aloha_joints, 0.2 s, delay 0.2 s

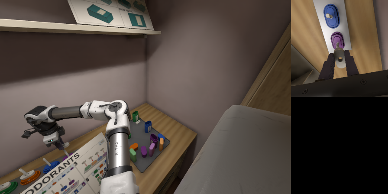R joints 38 102 -95 89 -78 85 -33, 799 66 142, 0 0 -100, 99 -12 0, 23. Torso joints 687. Base. Head -42 31. Camera 237 -61 653, 64 -58 -51, -67 -74 0
[0.657, 1.782, -1.666, 1.547, -1.357, 1.479, -0.580, 0.21, 0.687, 0.000, 0.000, 0.000, -0.740, 0.534]

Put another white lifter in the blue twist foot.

[0.451, 1.771, -1.684, 1.443, -1.357, 1.483, -0.462, 0.18, 0.687, 0.000, 0.000, 0.000, -0.740, 0.534]
